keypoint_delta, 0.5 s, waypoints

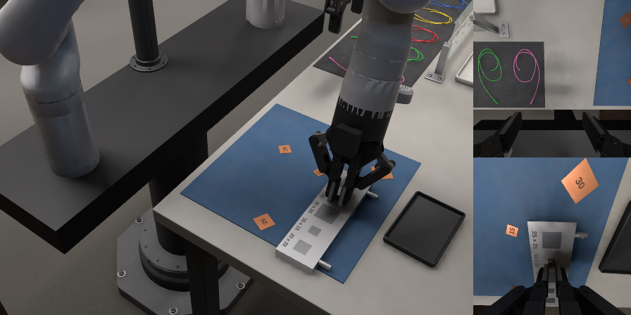R 155 564 530, -14 97 -22, 83 0 -55, 9. L 202 459 869, 0 100 0, -58 0 -82, 85. Camera 604, 0 69 73, 100 0 0

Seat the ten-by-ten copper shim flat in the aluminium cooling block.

R500502500495501503505500496 L500500500
